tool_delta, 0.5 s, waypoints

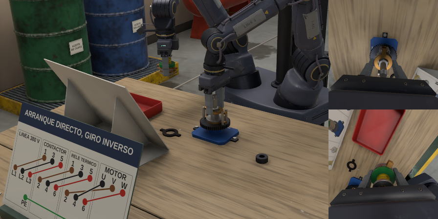R -24 596 1683, 0 100 0, 13 0 99, 57. L 126 659 1470, 0 100 0, -64 0 -77, 53. Base. Camera 759, -2 41 91, 100 6 0

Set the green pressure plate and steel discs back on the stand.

R500500498500500500488 L500500522500500500491 B500500500
